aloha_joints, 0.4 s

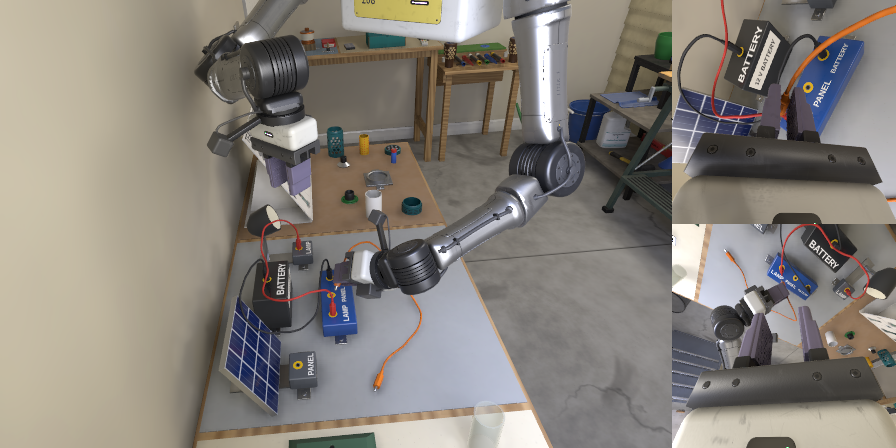R joints 59 0 -66 83 55 -107 71, 492 86 364, 0 0 -100, 0 -100 0, 32. L joints 3 19 -22 84 80 -65 45, 407 108 120, 8 -86 -51, -69 32 -65, 11. Torso joints 769. Base. Camera 889 556 697, -60 -57 -57, -66 75 -6
[0.057, 0.337, -0.377, 1.471, 1.398, -1.132, 0.785, 0.12, 1.024, -0.001, -1.149, 1.457, 0.954, -1.864, 1.245, 0.34, 0.769, 0.000, 0.000, 0.000]

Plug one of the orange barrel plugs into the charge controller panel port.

[0.000, 0.239, -0.290, 1.400, 1.531, -1.101, 1.117, 0.00, 1.024, -0.001, -1.149, 1.456, 0.954, -1.864, 1.245, 0.34, 0.769, 0.000, 0.000, 0.000]
